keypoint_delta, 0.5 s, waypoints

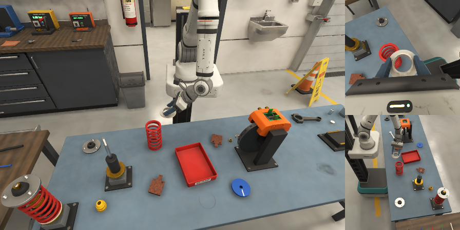R -19 551 656, -68 71 17, 24 0 97, 56. Base. Camera 1528, 0 67 74, 100 -1 0

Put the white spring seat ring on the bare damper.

R395366418519499452469498431 B500500500
